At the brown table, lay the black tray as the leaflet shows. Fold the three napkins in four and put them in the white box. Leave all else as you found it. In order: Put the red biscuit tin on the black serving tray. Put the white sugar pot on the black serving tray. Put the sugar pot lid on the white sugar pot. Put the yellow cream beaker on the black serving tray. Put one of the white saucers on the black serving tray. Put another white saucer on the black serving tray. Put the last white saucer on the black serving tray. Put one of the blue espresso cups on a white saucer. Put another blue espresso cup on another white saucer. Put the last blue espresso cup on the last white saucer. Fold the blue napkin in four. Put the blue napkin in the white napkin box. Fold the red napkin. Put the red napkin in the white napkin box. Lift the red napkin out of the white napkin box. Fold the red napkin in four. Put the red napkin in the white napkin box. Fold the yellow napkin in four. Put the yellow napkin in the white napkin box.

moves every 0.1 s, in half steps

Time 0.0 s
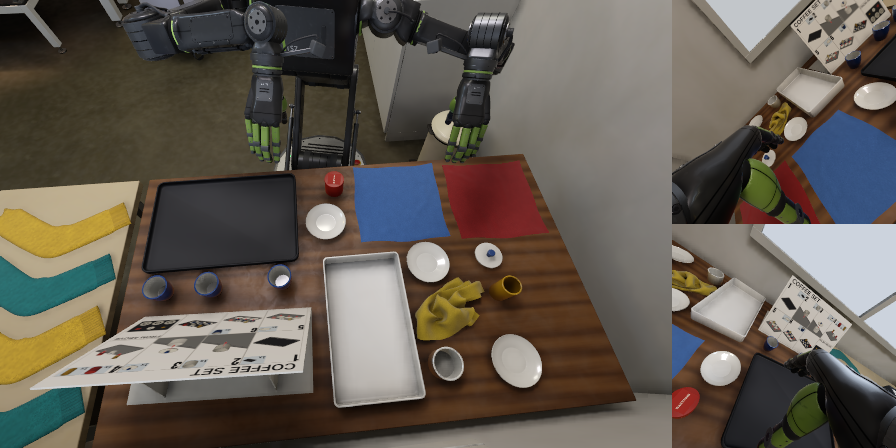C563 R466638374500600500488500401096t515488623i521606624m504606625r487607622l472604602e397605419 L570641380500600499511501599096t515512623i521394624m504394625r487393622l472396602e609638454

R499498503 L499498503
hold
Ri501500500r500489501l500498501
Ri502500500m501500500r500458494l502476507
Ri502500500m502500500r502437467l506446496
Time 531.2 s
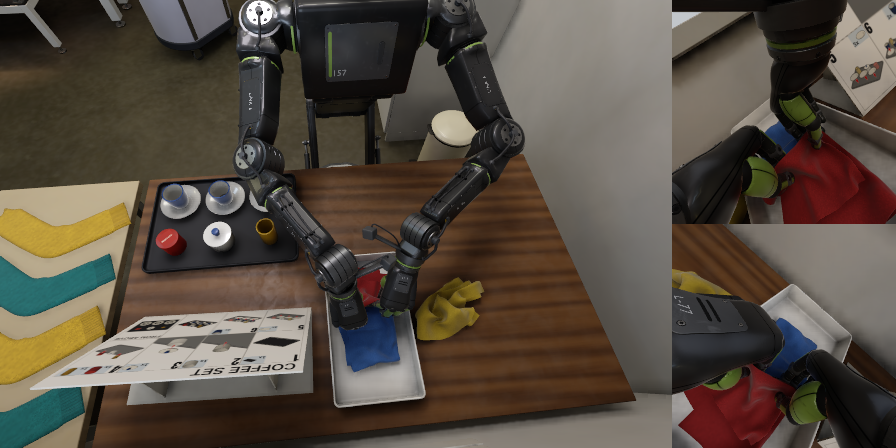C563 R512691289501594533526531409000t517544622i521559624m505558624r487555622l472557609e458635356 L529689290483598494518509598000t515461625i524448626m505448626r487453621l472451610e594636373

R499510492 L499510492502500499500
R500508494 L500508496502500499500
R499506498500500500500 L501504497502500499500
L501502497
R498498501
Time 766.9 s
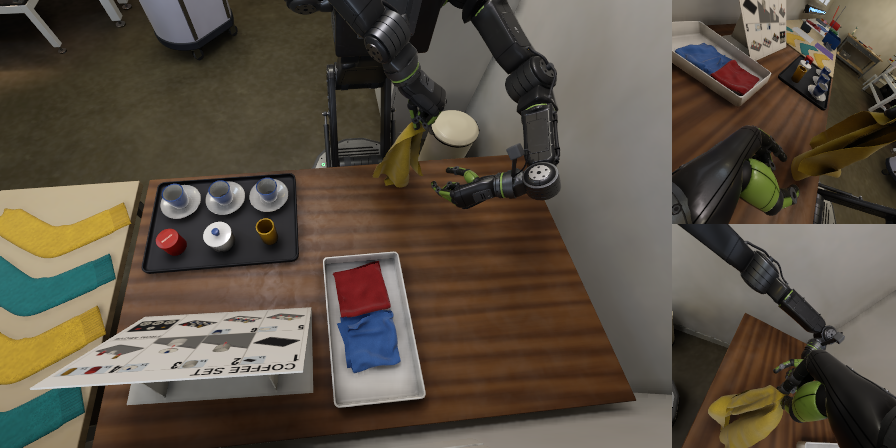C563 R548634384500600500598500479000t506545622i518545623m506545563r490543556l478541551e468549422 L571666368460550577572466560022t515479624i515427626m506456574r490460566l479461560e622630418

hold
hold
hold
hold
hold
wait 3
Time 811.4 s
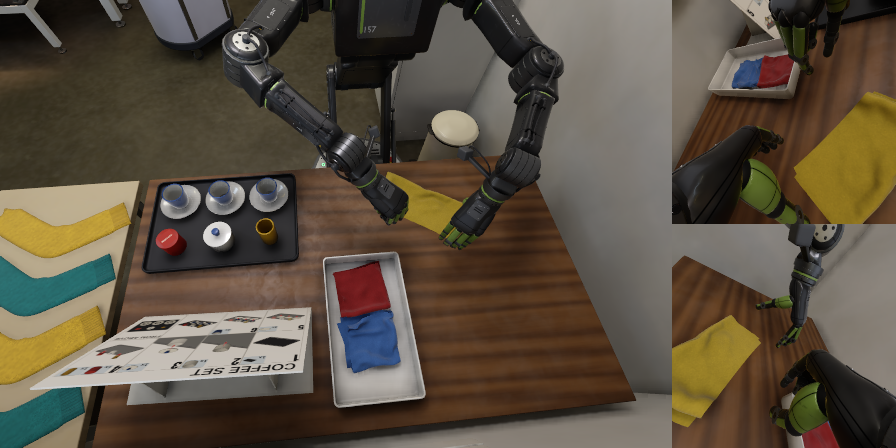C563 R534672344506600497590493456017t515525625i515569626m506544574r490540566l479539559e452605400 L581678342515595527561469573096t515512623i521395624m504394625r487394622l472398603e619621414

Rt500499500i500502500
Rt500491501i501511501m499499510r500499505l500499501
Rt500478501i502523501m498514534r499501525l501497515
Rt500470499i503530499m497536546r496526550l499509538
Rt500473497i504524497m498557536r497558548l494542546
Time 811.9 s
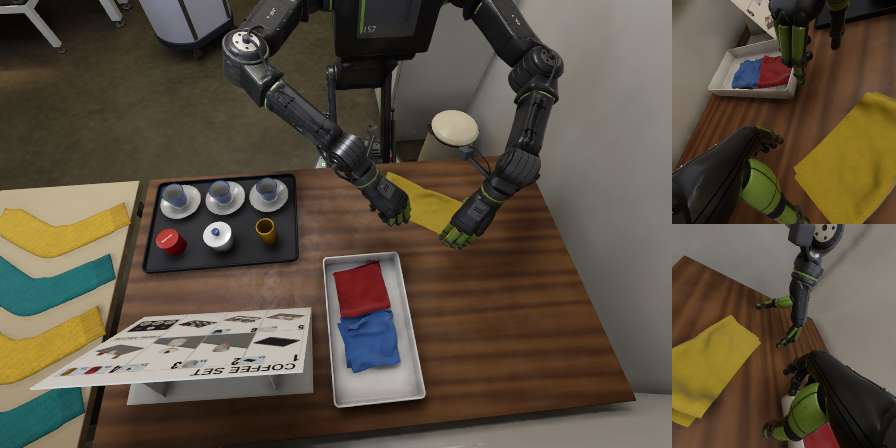C563 R534672344506600497590493456068t515499625i518598626m504567618r488552608l479541589e452605400 L581678342515595527561469573096t515513623i521395624m504393625r487394622l472398604e619621414

Ri504513497m500542516r499558527l492564526
Rm501524502r501540504
Rm500512500r501517498l499523494
Rm500507500l500509495
Rl500505497
Rr500501500
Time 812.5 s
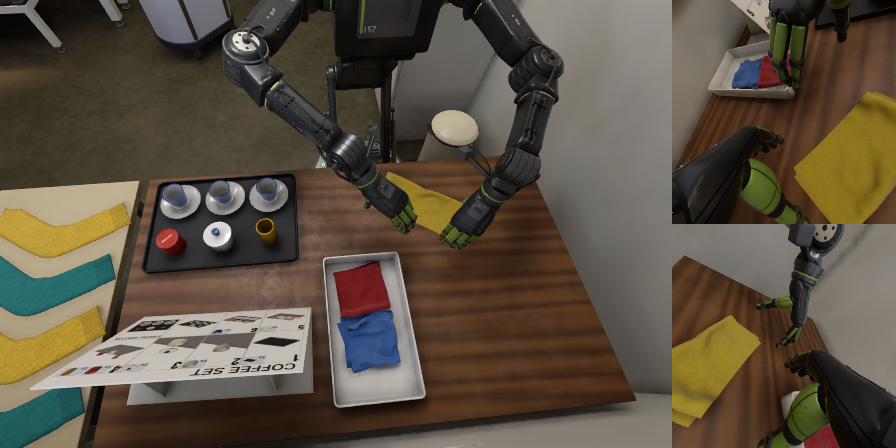C563 R534672344506600497590493456096t515488623i521606624m504606626r488606622l473601604e452605400 L581678342515595527560469573096t515513623i521395624m504393625r487394622l472398604e619621414

hold
L500498504498498501500t500499500m500501500
L500498506498496501500
Rt500501501i500499501m500499500r500498500l500501499 L501498508500494500500i500501500m500501500r500501500l500498499
L500496511500490500500m500501500
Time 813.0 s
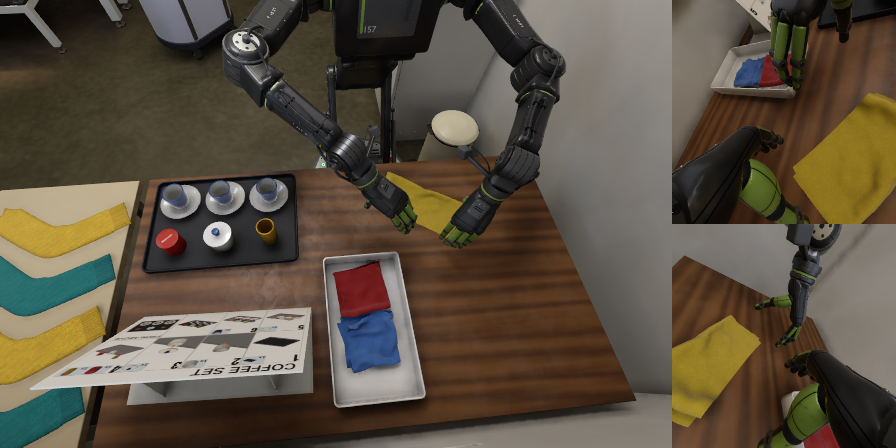C563 R534672344506600497590493456096t515488623i521606624m504605626r488605622l473601604e452605400 L581678343514595528558470576096t515511623i521396624m504394625r487394622l472397603e620621415

Rt500503501i500497501m500497499r500497500l499500500 L500496515497486499500t500498501i500501501m500502500r500502500l500499500
L500496522497482499500
Rt500504501i500496501m500496500r500496500l499500500 L501496525498478501500t500497501i500503501m500503500r500503500l500502501
Rt500508502i500495501m500499501 L500494528498474501500r500502500
Rt500505500i500495500m500495500r500496500l500499500 L501494530497472499500t500498501r500503500l500502501
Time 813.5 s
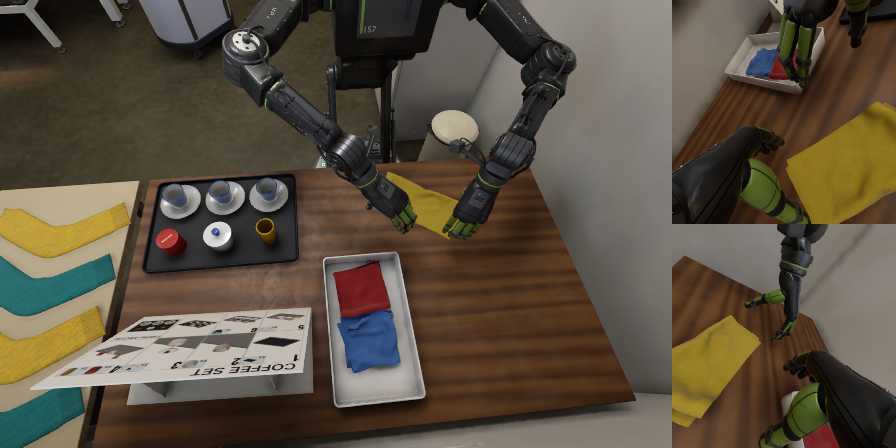C563 R534672344506600497590493456092t515494625i521600626m504601625r488601622l472598606e452605400 L581677348509596528543471585096t515509624i521398625m504397625r487397622l472398604e628622419

Rt500506501i500498501m500498500 L501496530497470497500t500493502i500504501m500502501
Rt500502500i500497500m500496500r500496500l500499500 L499496530497470499500t500497500i500502500m500501500r500503500
Ri500498500m500499500 L499494530497470499500t500495501i500503501m500502500l500502501
Rt500506501i500496500m500498500r499495500l499500500 L499494530497470499500t500499499i500502500m500505500r500503500l500499500
Rt500502499i500498499m500495500 L499494530497470499500t500499500m500501500l500503502
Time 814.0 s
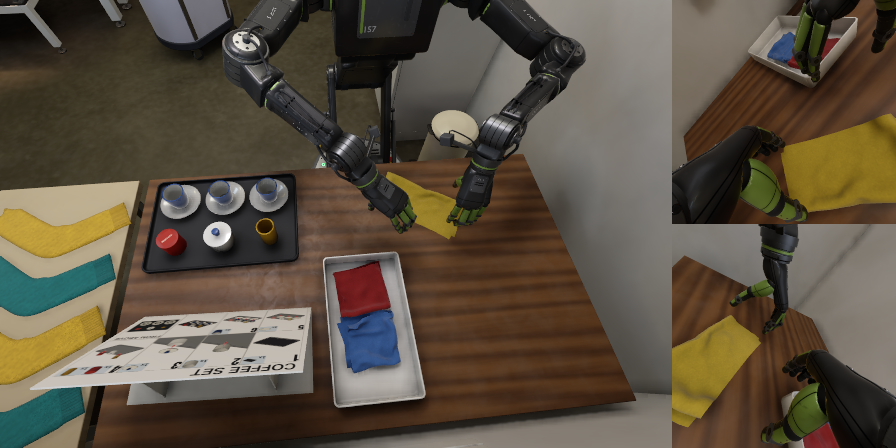C563 R534672344506600497590493456079t515501626i521595626m504597625r487594622l473592608e452605400 L581676356502597526514474596085t515502625i521403626m504402625r487402622l472399604e635621424

Rr500495500l499500500 L499496530497470497500t500494501i500504500m500502500r500503500l500504502
Rt500499499i500498499m500495500 L498498529497470497500t500501500i500498500
Rt500503500i500496500m500495500r500496500l500498501 L496500527497470499500t500496500i499500500m500503500r500503500l500502501e505496502
Rt500505500i500495500m500495500r500497500 L493502526497470499500t500501499i500502499m500504500
Rt500505500i500498500m500499500r500496500l500498500 L490504523497470497500t500500499i500502499m500504500r500502500l500502501
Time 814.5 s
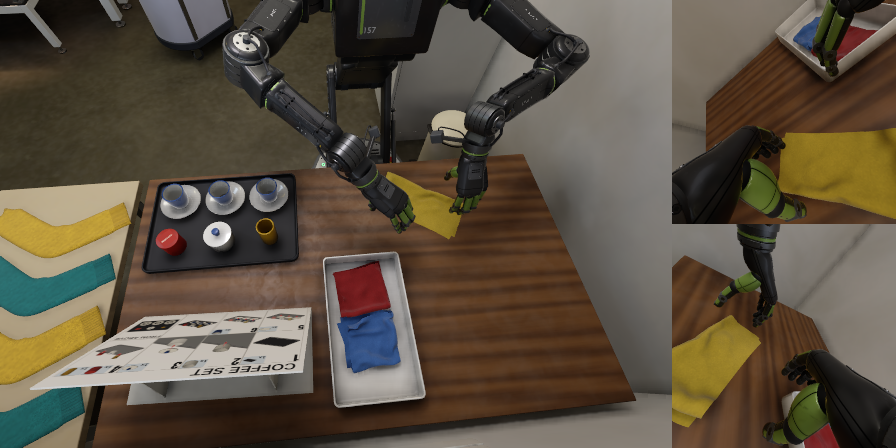C563 R534672344506600497590493456069t515505624i521589625m504589625r488589622l473589609e452606400 L580677363496597523485477596079t515500625i521406626m504405625r487406621l472404607e638621426

Rt500504500i500496500m500496500r500497500 L487508522495470498500t500500499i500502499
Rt500502500i500498500m500499500r500495500l500497500 L485512521496470500500t500497500i500501500m500502500r500501500
Rt500508500i500495500m500497500 L484512519496468500500t500490501i500505501m500504500r500501500
Rt500504500i500495500m500495500r500495500l500496500 L484512519495468498500t500497500i500503500m500501500r500502500l500501500
Rt500504500i500495500 L482514520496470495500t500493500i500505500m500502500
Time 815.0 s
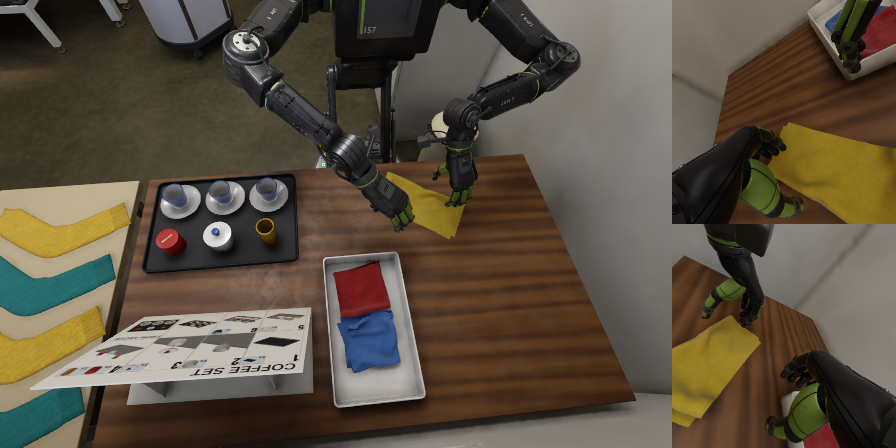C563 R534672344506600497590493456058t515511625i521584625m504585625r488583622l473585609e452606400 L576680368492598517459481589069t515493625i521409626m504409625r487407621l472406608e635625424

Rt500504500i500495500m500495500r500496500l500496500 L482514520496470495500t500501500i501500500l500501500
Ri500496500m500495500 L484512519495470498500t500504500i500499500r500501500
Rt500503500m500499500r500497500l500497500 L484514519495470498500t500504499i500499500r500501500l500501501
Rt500502500i500498500m500497500 L483514517496470495500r500501500e471512486
Rt500504500i500497500r500498500 L483514517496472495500t500501500r500501500e468510485
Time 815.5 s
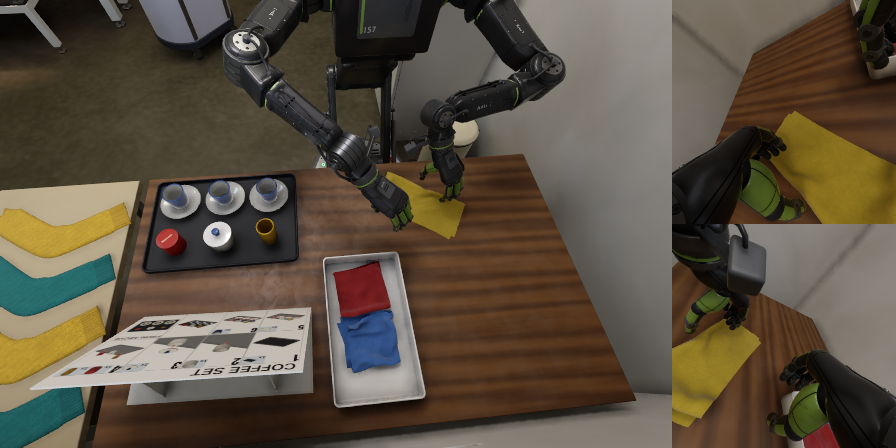C563 R534672344506600497590493456048t515516625i520578625m504579625r488578622l473580609e452606400 L571685372491599510435486575071t515496624i521410626m504410625r488409621l472407608e628629421

Rt499500500i501500500m500499500l500499500 L487514516496476495500t500501500i500501500
Rt500507499i500496499m500498499 L489514515495480493500t500500501
Rt500500499i500499500m500499500 L491514510493484494500t500499500
Rt500499500 L492514507493488492500r500501500
L496514506494494491500t500494500i500502500m500502500
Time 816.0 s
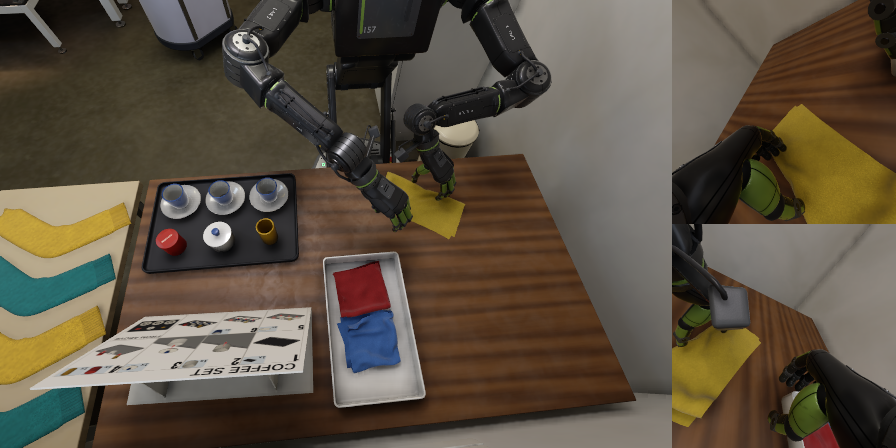C563 R534672344506600497590493456043t515518624i521576625m504577625r488577622l473579609e452606400 L568689375496600503421495561070t515495625i521411626m504410625r488410621l472408608e621633418

Ri500501500 L497512503495498493500t501500500i500500499m500501500
L500510504495498493500t500501500i500499500
L501508504496498495500i500499500
L501506502497500497500
hold
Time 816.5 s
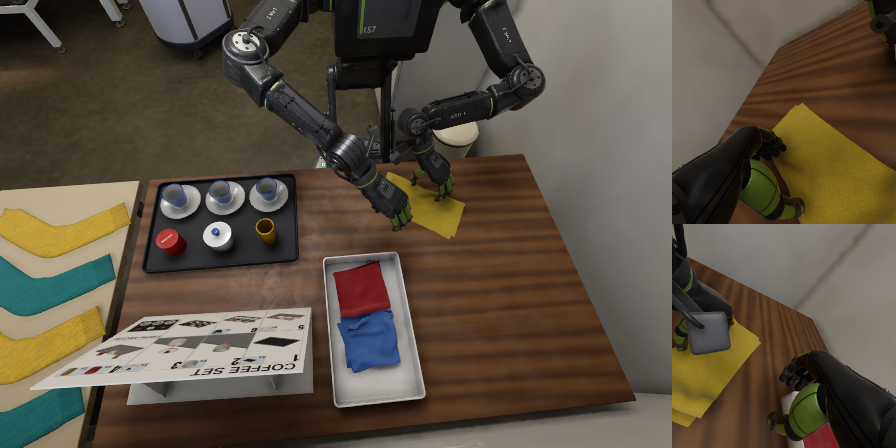C563 R534672344506600497590493456045t515517624i521576625m504577625r488577622l473579609e452606400 L568692375501600499420501561069t515495625i521411625m504411625r488410621l472408608e618635418

L499500503
hold
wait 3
L500500500
L500502500
L498504501
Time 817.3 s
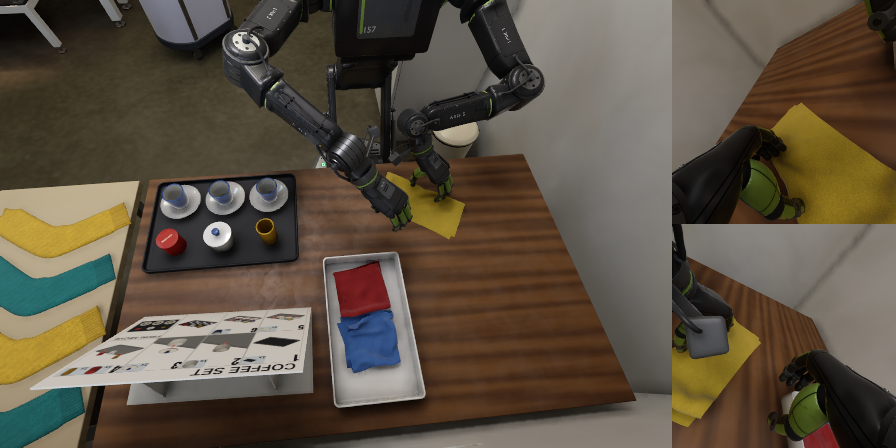C563 R534672344506600497590493456045t515517624i521576625m504577625r488577622l473579609e452606400 L568693375501600499421501561069t515495625i521411625m504411625r488410621l472408608e618636418

L497504499
L500506500
L501506502
L501506502
L500506500
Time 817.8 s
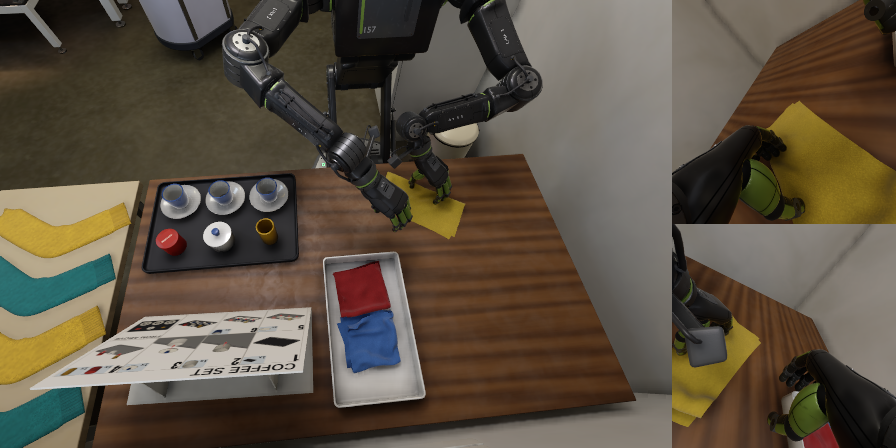C563 R534672344506600497590493456045t515517624i521576625m504577625r488577622l473579609e452606400 L568695375501600499420501561069t515495625i521411625m504411625r488410621l472408608e617637418

L498506501
L499504503
L501504502
hold
Lt501501500
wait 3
L500506504t501495500i500506500m500506500r500506500l500505501
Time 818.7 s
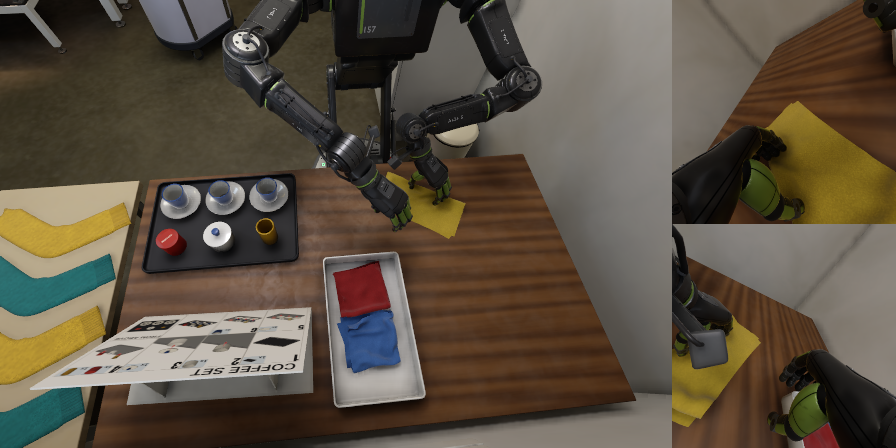C563 R534672344506600497590493456045t515517624i521576625m504577625r488577622l473579609e452606400 L568696374501600499421501561069t514496624i521411625m504411625r488410621l472408608e617637418

Lt501489500i500512500m500512500r500512500l500512501
Lt501488500i500512500m500512500r500512500l500513500
Lt501488500i500512500m500512500r500512500l500511500
Lt501489500i500505500m500505500r500505500l500504500
Lt501490500i500505500m500505500r500504500l500503500
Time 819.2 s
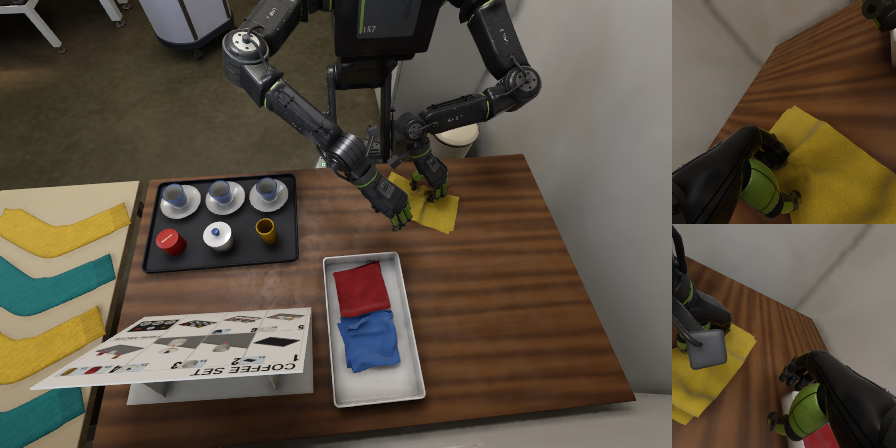C563 R533672344506600497590493456045t515517624i521576625m504577625r488577622l473579609e452606400 L567696375500600499421501561045t514486624i521426625m504426625r488426622l472424609e617637418

Lt501490499i500506499r500505500l500505500
Lt502478496i500513498m500507499r500506500l500506500
Lt503469491i500518495m500510497r500507500l500506500
Lm500510498r500506500l500506500
Lt501493498i500507499r500507500l500507500
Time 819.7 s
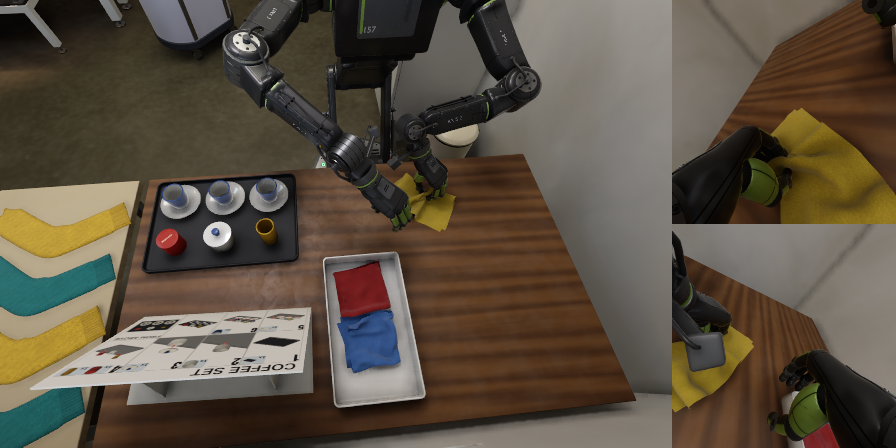C563 R534672344506600497590493456045t515517624i521576625m504577625r488577622l473579609e452606400 L568697374501600499420501561001t517457618i521442622m504439622r488436622l472434609e617637418

Lt499506503i500501501m500502501r500506500l500507500
Lt499508504i500501502m500501502r500505500l501506500
Lt499508503r500505500l501504500
Lt500506502m500501501r500504500l500504500
Lm500502501r500504500l500503500
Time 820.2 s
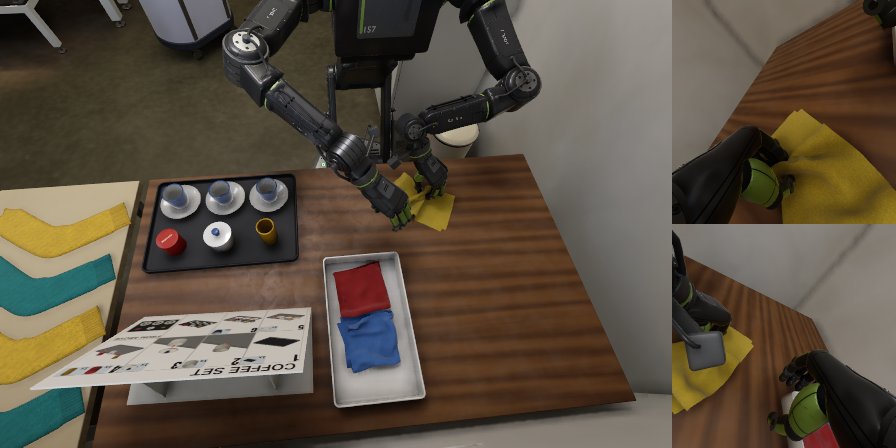C563 R534672344506600497590493456045t515517624i521576625m504577625r488577622l473579609e452606400 L568696374501600499420502561009t516466622i521444624m504441624r488444622l472442609e617637418

Lt500503501i500499501m500501501
Ll500501500
Lt500503501r500501500l500501500
Ll500501500
Lt500498500i500501500m500501500r500501500l500501500
Lt501491498i500504499m500503499
Lt501484495i500508497m500505498
Lr500501500l500501500
Lt501489496i499506498m500504499r500502500l500502500
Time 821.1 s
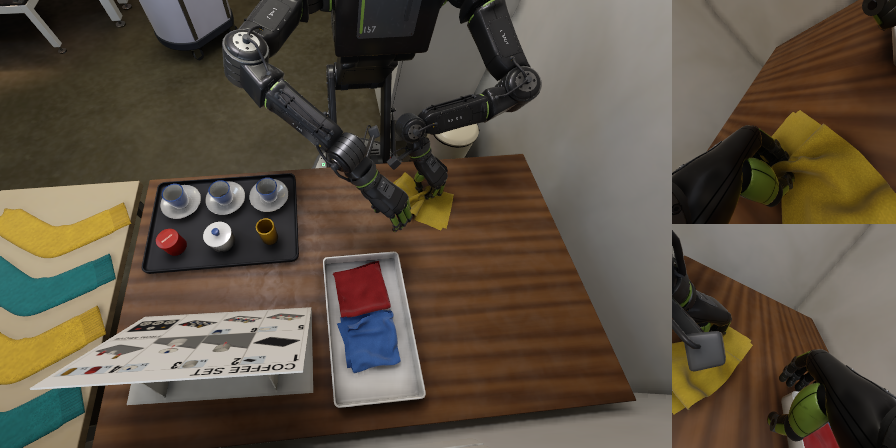C563 R534672344506600497590493456045t515517624i521576625m504577625r488577622l473579609e452606400 L568696375501600499420502561000t516461622i521446623m504446623r488448622l472445609e617637418

L501502502t501489496
R501498502 Lt501488496i499507498
Li500508498m500503500r500501500l500501500
Lt501487496r500501500l500502500
Li500509497m501504499r500502500
L501502504501500502500t501485495i499509497m501504499r500502500l501502500
L501502504500502506500m500505499r500502500
L501500504502502510500i499510496r500502500l500502500
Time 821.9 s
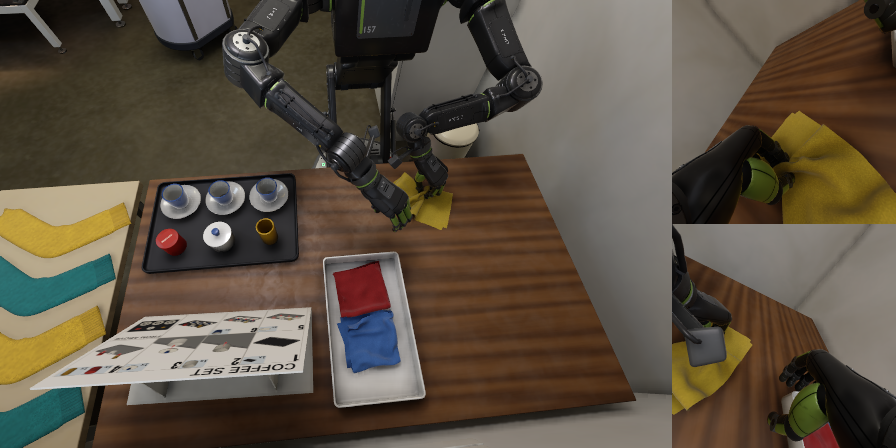C563 R534672344506600497590493456045t515517624i521576625m504577625r488577622l473579609e452606400 L568696374499600499421500561000t516462623i521447625m504448625r488451622l473449610e618637419

R501498504 L504498505501504514500t501484494i499511496m500505498
R504500505 L504496505501504519500r500502500
R509502507 L506494504502504523500l500501500e537494518
R513506510503498501500 L505492502501506525500t501483494
R518508512r500501500l500501500 L505490502501506525500i500511496
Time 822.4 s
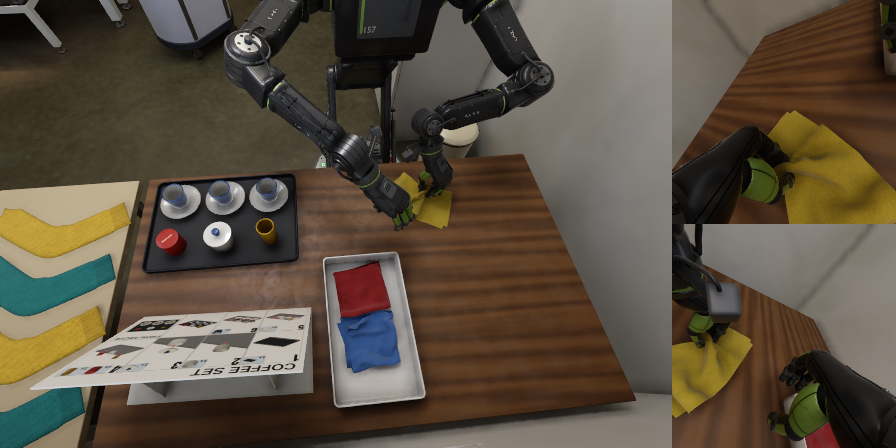C563 R535673345506600498590494457045t515517624i521576625m504577625r488577622l473579609e453606400 L568695375481598501425485564000t516462623i520447625m504449624r488453622l472451610e627636423

R523512515503496501500 L506492504501504525500
R528516517503496501500t500499500i500501500m500501500 L505492502501502525500t501482493m501504498
R531518518503496503500 L505492502504502522500i499512495m501505498
R534520521503496503500t500498500i500502500r500501500l500501500 L503492501504502520500
R534520521503496501500i500501500m500501500 L503494501502502516500
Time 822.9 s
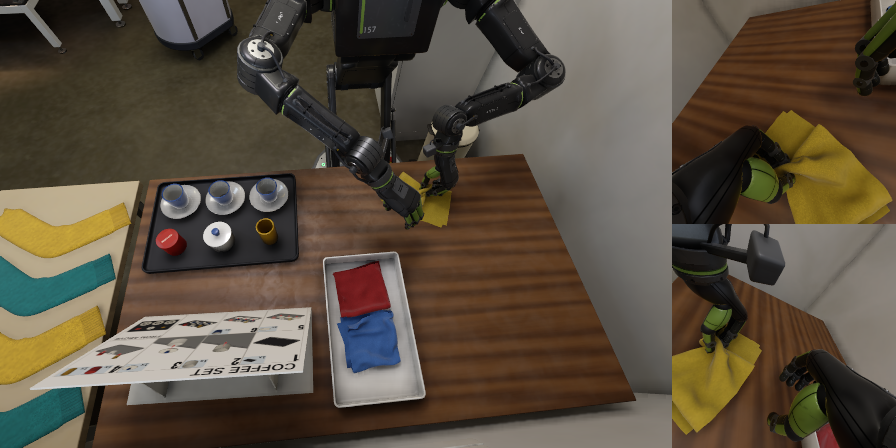C563 R543678349504600501591497460046t515516624i521578625m504577625r488578622l473580609e460608398 L568693375460591504432467566000t516462624i520447625m505450624r488453622l472451610e636637430

R534520521503496501500i500501500r500501500l500501500 L501496504503502512500
R532520522503496503500r500501500l500501500e534508493 L501496502501500508500
R528520523503496503500i500501500m500501500r500501500l500501500e532506494
R528516521e525504497
R524516523
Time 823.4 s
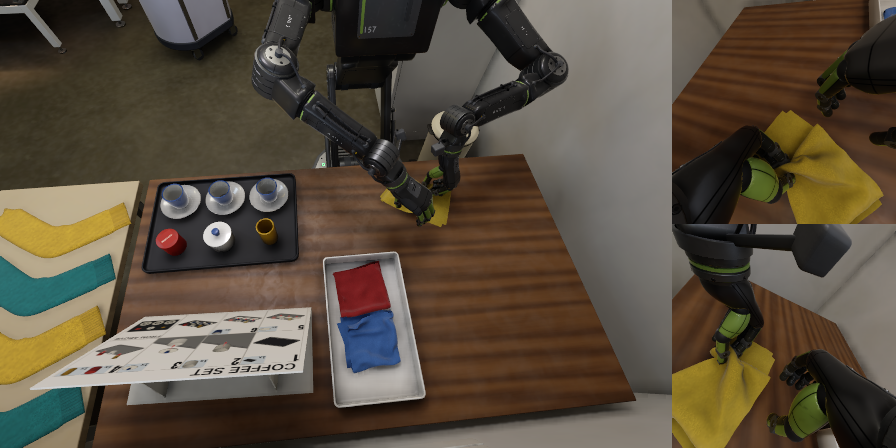C563 R552684354502600504593499463049t515515624i521579625m504579625r488579622l472581609e467610397 L569693375454589505435462566000t516462624i520447625m505450624r488453622l472451610e638637432

R520516524
R516512524
R513510523501500502500
R510508520
R507506517498500501500
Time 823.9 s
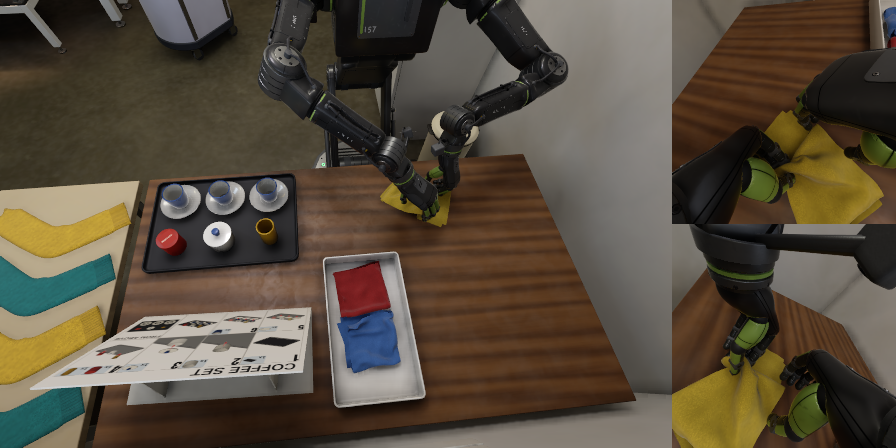C563 R557688360501600504593500463049t515515624i521579625m504579625r488579622l472581609e471610396 L569693375454589505435462566000t516462624i520447625m505450624r488453622l472451610e638637432

R503504512
R502502510
hold
hold
hold
R499498503500502500500
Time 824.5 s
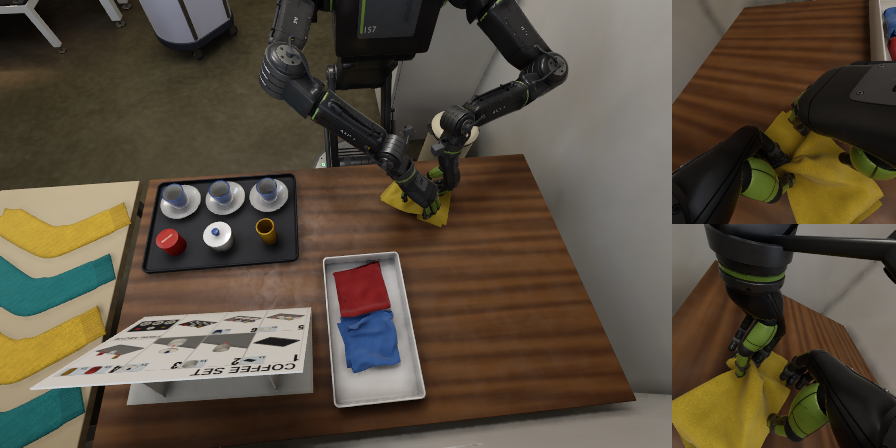C563 R558689362501600503593500463049t515515624i521579625m504579625r488579622l472581609e471609396 L569693375454589505435462566000t516462624i520447625m505450624r488453622l472451610e638637432

hold
R501498502
R501500502t500501500r500499500l500499500
R503504503498500501500t501506500i500497500m500498500
R505506502t500503500m500497500r500497500l500497500
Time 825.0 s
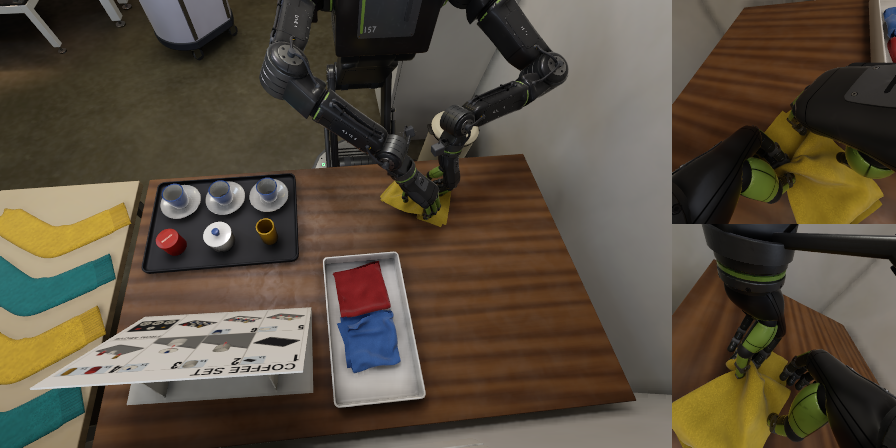C563 R558689362501600503593500462047t515517624i521578625m504579625r488579622l472581609e472609396 L569693375454589505435462566000t516462624i520447625m505450624r488453622l472451610e638637432

R507506502498500501500t501505500
R508508503t500499500i500501500m499500500
R506510504497500499500t500499500i500499500m500499500
R501510504496500500500m500499500
R498510505
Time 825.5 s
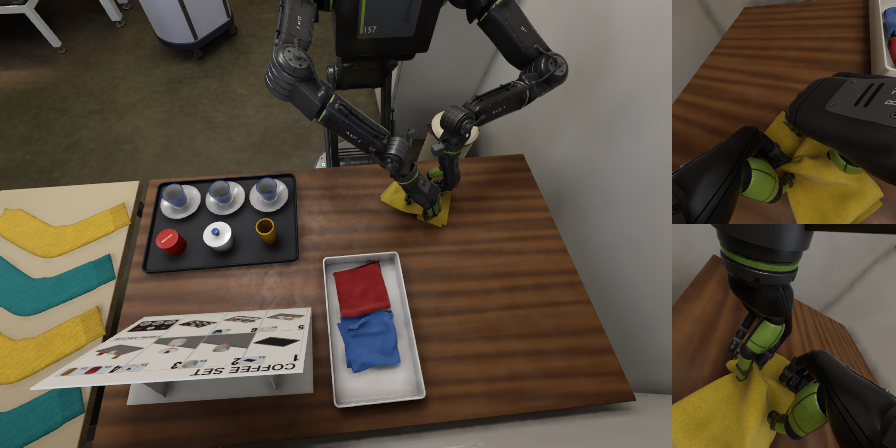C563 R560692362501600501593500462042t515518624i521576625m504576625r488576622l472578609e475610396 L569693375454589505435462566000t516462624i520447625m505450624r488453622l472451610e638637432

R493510505498500501500
R492508507e492514501
R491506506e490514502 Le501494497
R490506506e492510501
R490506506
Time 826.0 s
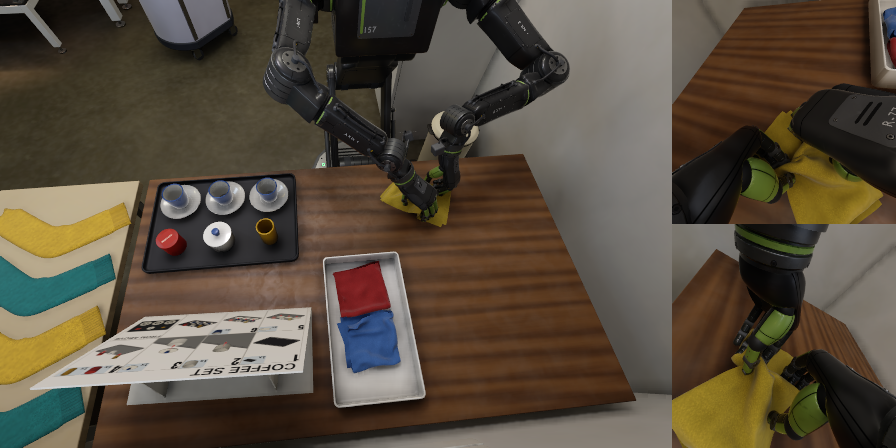C563 R559695363500600500593500462042t515518624i521575625m504575625r488576622l472578609e473612396 L569692375454589505435463566000t516462624i520447625m505450624r488453622l472451610e638636432

R490508508
R492506507
R493504505
R495504504
hold
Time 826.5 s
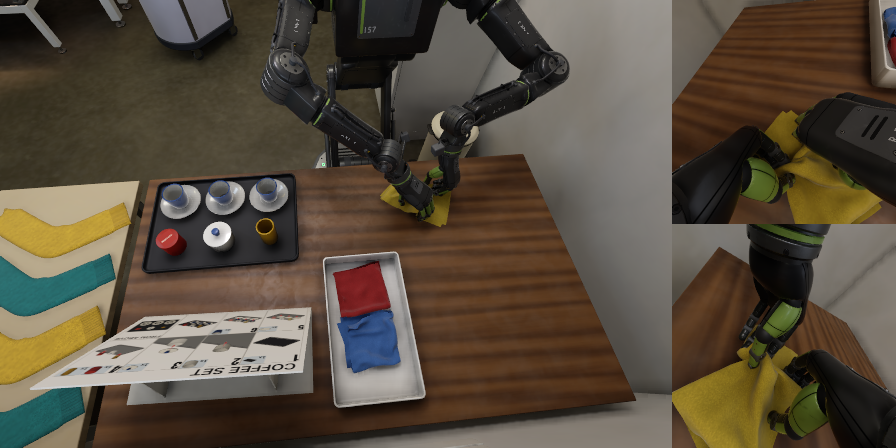C563 R557697364500600500593500462042t515518624i521575625m504575625r488576622l472578609e472613396 L569693375454589505435462566000t516462624i520447625m505450624r488453622l472451610e638636432

R497502503
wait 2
R497504503
R498504505t500504500i500496500m500495500r500495500l500496500
hold
Rt500504500i500496500m500495500r500495500l500496500
R499504503t501504500i500496500m500495500r500495500l500495500
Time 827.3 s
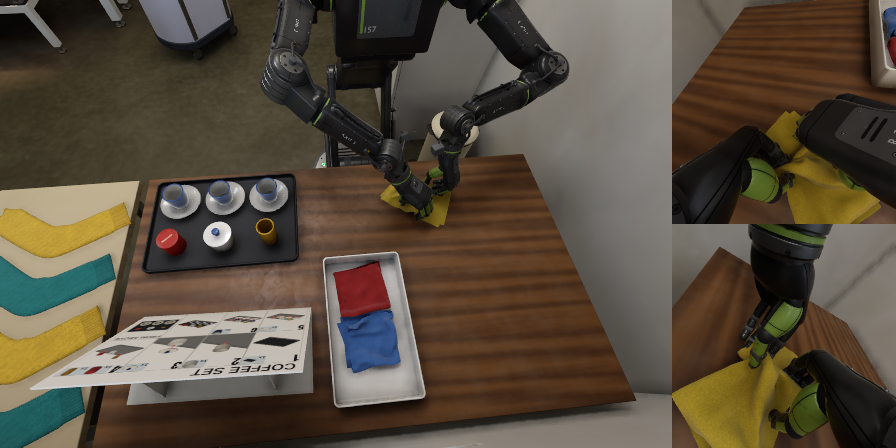C563 R557697364500600500593500462035t514521624i521571625m504571625r488571622l472574609e472613396 L569693375454589505435462566000t516462624i520447625m505450624r488453622l472451610e638636432

Rt501504500i500496500m500495500r500495500l500495500
Rt501505500i500496500m500495500r500495500l500495500
Ri500496500m500495500r500495500l500495500
Rt500505500i500496500m500495500r500495500l500495500
Rt500506500i500496500m500495500r500495500l500494500
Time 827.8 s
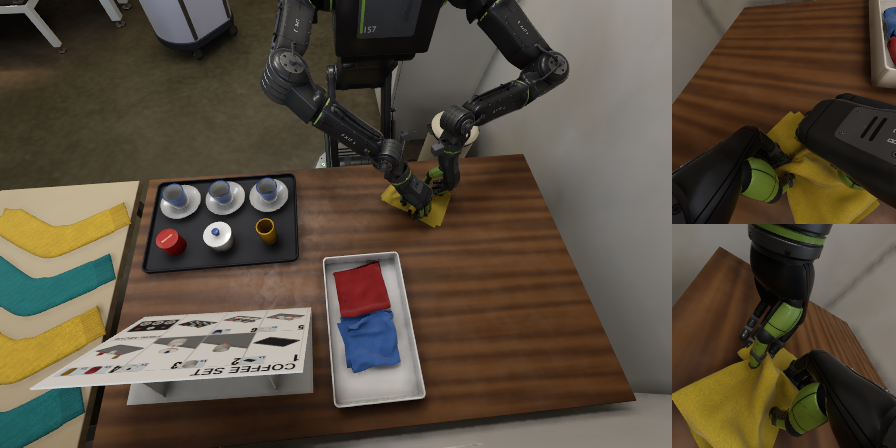C563 R557697364500600500593500462025t515524625i521565625m504563625r488563622l472566609e472613396 L569693375454589505435462566000t516462624i520447625m505450624r488453622l472451610e638636432

Rt500506500i500495500m500495500r500495500l500494500
Rt500506500i500495500m500495500r500495500l501494500
Rt501507500i500495500m500495500r500495500l501494500
Rt501507500i500495500m500495500r500495500l500494500
Rt501507500i500495500m500495500r500494500l500494500
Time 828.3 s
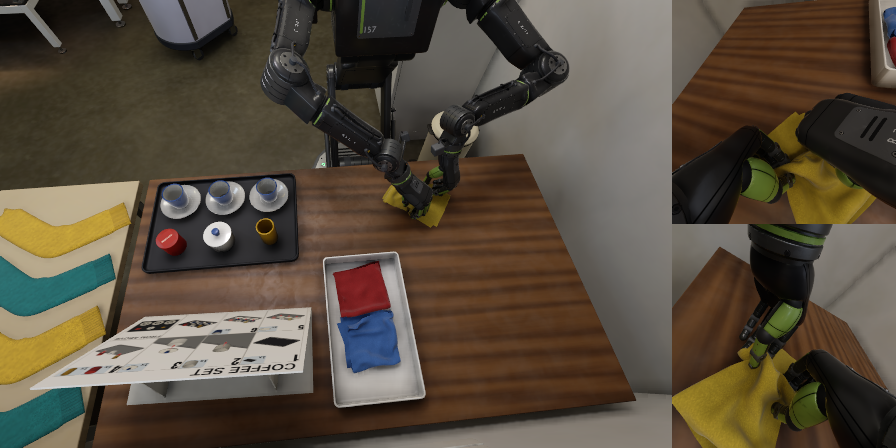C563 R557697364500600500593500462012t515530625i521559625m504556625r488556622l473557609e472613396 L569693375454589505435462566000t516462624i520447625m505450624r488453622l472451610e638636432

Rt500507500i500495500m500495500r500494500l500494500
Rt500508499i500494500m500495500r500494500l500494500
Rt500504499i500494500m500494500r500495500
Ri500493499
Rt501510498i500495498m500498499
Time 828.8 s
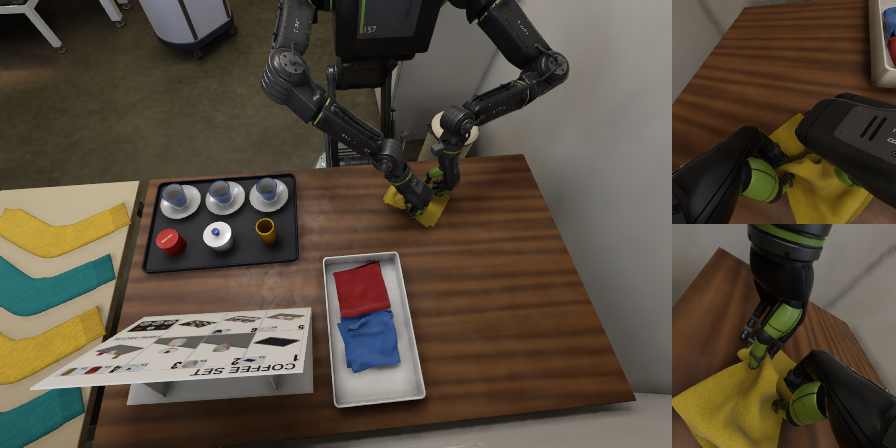C563 R557697364500600500593500462001t515534625i521551626m504548626r487547622l472549610e472613396 L569693375454589505435462566000t516462624i520447625m505450624r488453622l472451610e638636432

Rt502520494i499492496m500497497
Rt503528490i499488495m501495496
R497506503t503528489i499486494m501493496
hold
hold
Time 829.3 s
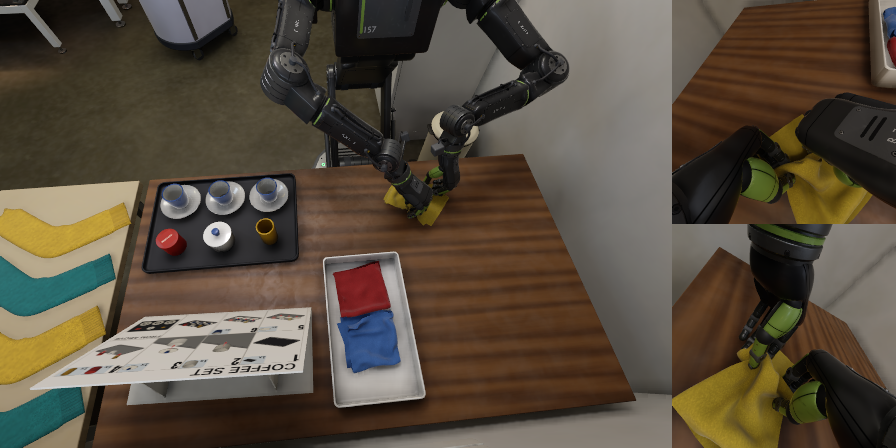C563 R557697364500600500593500462000t515537625i524551626m504551626r487547622l472549610e472613396 L569693375454589505435462566000t516462624i520447625m505450624r488453622l472451610e638636432

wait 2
R497504503i495487495 L499496503
R497502503
R498498501500498500500 L498492501
R497494499501498497500i499485494 L498488501501500497500
R497488499502498495500 L499486503
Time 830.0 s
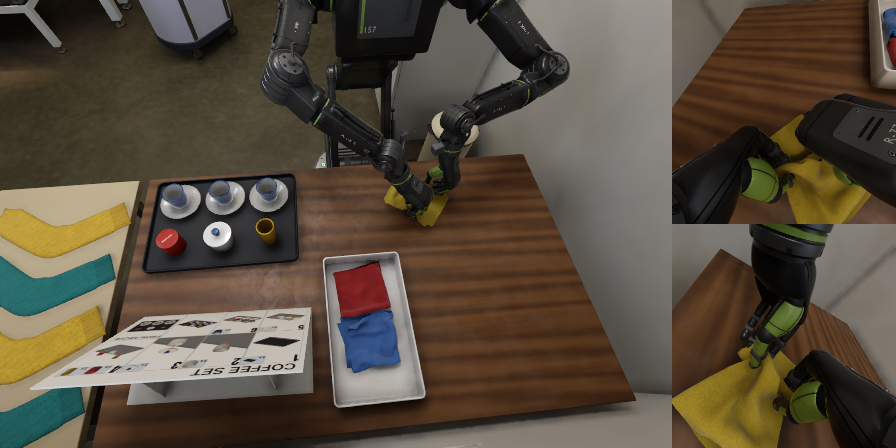C563 R557697364501600501593499463000t514537625i520552626m504550626r487547622l472549610e471613396 L569691375455589505434463565000t516462624i520447625m505450624r488453622l472451610e638636431

R497482497502498495500 L497484503
R499476496500496496500 L498478505501500497500
R499474496502496493500 L498476505500500496500
R497472497502498493500 L497474503500500496500
R497470497502498495500 L497470503500500496500
